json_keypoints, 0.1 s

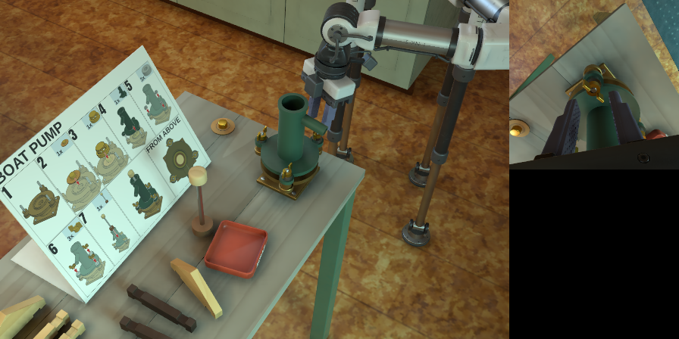R 597 -145 895, 10 -8 -99, 65 76 1, 34. Camera 1557 1 1787, -65 -19 -74, -29 96 0
{"arm": {"points": [585.1, -135.6, 1014.5, 579.1, -165.0, 895.2, 614.4, -124.1, 895.6]}}

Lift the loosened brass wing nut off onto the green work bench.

{"arm": {"points": [585.0, -135.6, 994.5, 579.0, -165.1, 875.2, 614.4, -124.3, 875.5]}}
